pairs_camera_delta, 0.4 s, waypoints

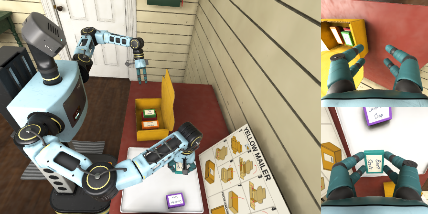R 84 252 762, -6 72 70, -100 -9 0, 38, tips 18 -28 130, 19 27 131, -19 27 131, -19 -27 131. L -111 -167 1128, 12 92 37, -11 -36 93, 46, tips 18 31 131, 19 -31 131, -19 -31 131, -19 31 131. Base. Camera 1594, 8 -72 -69

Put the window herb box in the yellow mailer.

R: position x=-83 y=-85 z=+63 rotation rx=-3.2 ry=+32.6 rz=+32.7 grip=-15 thumb thumb_x=+0 thumb_y=+14 thumb_z=-4 index index_x=+0 index_y=-23 index_z=-7 middle middle_x=+0 middle_y=-24 middle_z=-8 ring ring_x=+0 ring_y=+23 ring_z=-7 | L: position x=+0 y=+0 z=+0 rotation rx=+0.0 ry=+0.1 rz=-0.1 grip=+1 thumb thumb_x=+0 thumb_y=-1 thumb_z=+0 index index_x=+0 index_y=+0 index_z=+0 middle middle_x=+0 middle_y=+0 middle_z=+0 ring ring_x=+0 ring_y=+0 ring_z=+0 | base forward=+0 left=+0 turn_left=+0.0
